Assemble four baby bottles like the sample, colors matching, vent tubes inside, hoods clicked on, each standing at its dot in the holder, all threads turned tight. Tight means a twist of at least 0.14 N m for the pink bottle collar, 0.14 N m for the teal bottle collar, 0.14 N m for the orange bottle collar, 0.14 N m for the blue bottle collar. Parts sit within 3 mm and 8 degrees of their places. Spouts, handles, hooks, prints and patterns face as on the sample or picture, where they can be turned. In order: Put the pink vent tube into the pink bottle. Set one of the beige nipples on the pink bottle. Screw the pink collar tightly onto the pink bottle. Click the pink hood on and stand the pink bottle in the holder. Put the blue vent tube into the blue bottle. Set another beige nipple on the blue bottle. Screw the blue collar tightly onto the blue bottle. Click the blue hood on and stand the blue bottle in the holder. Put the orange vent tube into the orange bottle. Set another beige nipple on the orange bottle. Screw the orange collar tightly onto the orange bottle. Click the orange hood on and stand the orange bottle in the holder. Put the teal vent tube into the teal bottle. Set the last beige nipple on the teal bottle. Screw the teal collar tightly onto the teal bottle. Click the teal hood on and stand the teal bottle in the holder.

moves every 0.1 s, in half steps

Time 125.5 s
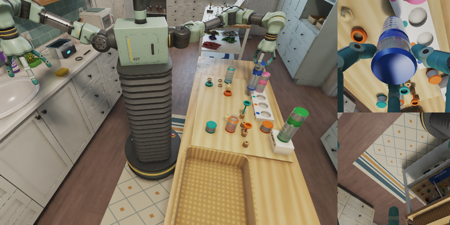C543 R354599416500600500599500511142t500418647i571541647m429541647e329551480 L636632493500600500600500495051t500534646i529483646m470483646e595582549

L520514386500386500500
L520514386499386499500
L520514386499386499500
L520514386499388499500
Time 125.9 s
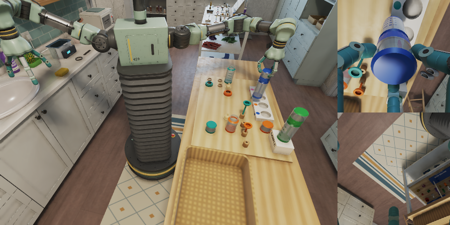C543 R354599415500600500599500511142t500418647i571541647m429541647e329552480 L640634474500600500583500556051t500534646i529484646m471483646e603588532

L520514386500388500500
L518518387500386500500
L518524390500388500500
L514534408499398499500
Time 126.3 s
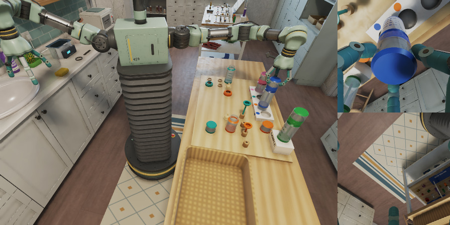C543 R354599415500600500599500511142t500418647i571541647m429541647e329552480 L643637455499600500532500595051t500534646i530484646m471483646e607593512

L511540431499416499500
L507532462499446499500
L503518483499472499500
hold
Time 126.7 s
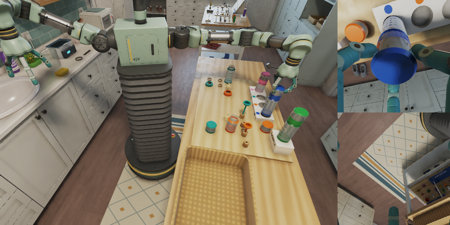C543 R354599415500600500599500511142t500418647i571541647m429541647e329552480 L645642446500600500495500600051t500534646i530484646m471483646e607596503

hold
hold
hold
hold
L500514503
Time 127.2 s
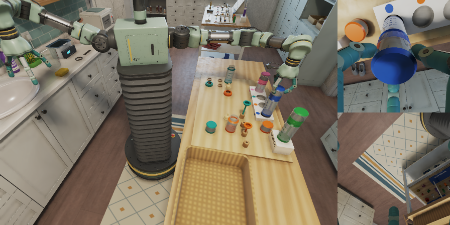C543 R354599415500600500599500511142t500418647i571541647m429541647e329552480 L645642445500600500494500600051t500534646i530484646m471483646e607596503

L500526503
L500534503
L499532501
L499526501
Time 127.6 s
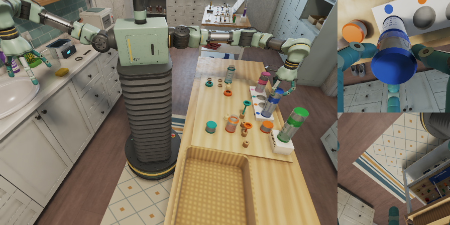C543 R354599415500600500599500511142t500418647i571541647m429541647e329552480 L645647445500600500494500600051t500534646i530484646m471483646e607596504

L499520501
hold
L500506503
hold
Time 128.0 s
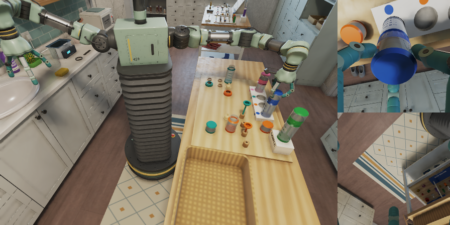C543 R354599415500600500599500511142t500418647i571541647m429541647e329552480 L645649445500600500494500600051t500534646i530484646m471483646e607596504

hold
Lt500489497i484508495m515509495
L500502503t500496499i495503499m505503499
Lt500501500i501500500m499500500
L500500503t500502500i502499500m498499500
L500486503t500503500i502499500m497498500
L499470501t500504500i503498500m497498500
L490448496t500505500i504497500m496498500
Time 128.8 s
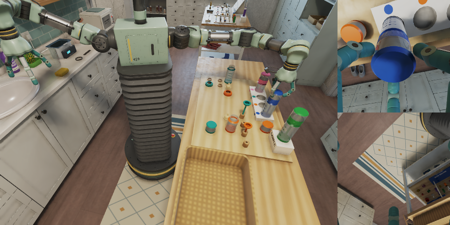C543 R354599415500600500599500511142t500418647i571541647m429541647e329552480 L645647445500600500494500600059t500537646i532482646m468481646e607596504

L478438486500502500500
L451452461500510500500
L426482441500516500500t500501501
L409520427500522500500m499499501
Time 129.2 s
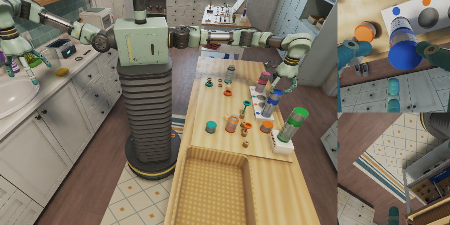C543 R354599416500600500599500511142t500418647i571541647m429541647e329552480 L639639440500600500498500600066t500541646i536480646m465480646e607596501

L403546424500524500500
L403560424501524501500e496518459
L403564424500524503500
L403566424499524501500
